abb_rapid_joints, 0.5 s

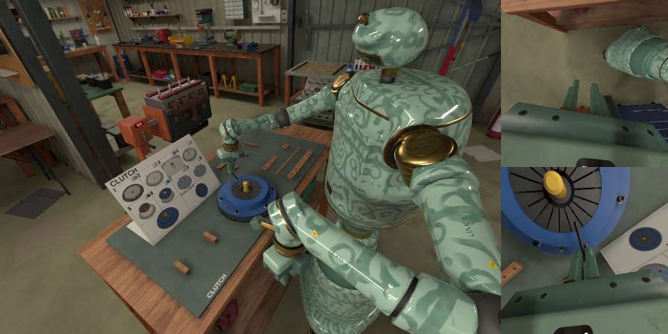R joints 54 29 -50 85 93 -119 -41, 528 -201 110, 9 5 -99, 85 52 10, 5. L joints 64 78 -62 127 121 -113 32, 347 350 208, 0 0 -100, -79 -62 0, 21. Torso joints 418. Base. Camera 399 642 750, 4 -80 -59, -100 0 -7
T_ROB_R: MoveAbsJ [54.1,29.1,-49.6,85.1,93.1,-119.3,-41.4], vmax, fine, tool0;
T_ROB_R: g_MoveTo 4.8;
T_ROB_L: MoveAbsJ [63.8,77.9,-61.7,126.8,121.5,-113.0,32.4], vmax, fine, tool0;
T_ROB_L: g_MoveTo 21.1;
Set_torso [418.3];
Set_base [0.0,0.0,0.0];

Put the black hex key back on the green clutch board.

T_ROB_R: MoveAbsJ [45.4,38.6,-36.1,80.6,89.3,-98.6,-84.1], vmax, fine, tool0;
T_ROB_R: g_MoveTo 0.0;
T_ROB_L: MoveAbsJ [63.8,77.8,-61.8,126.8,121.5,-113.1,32.5], vmax, fine, tool0;
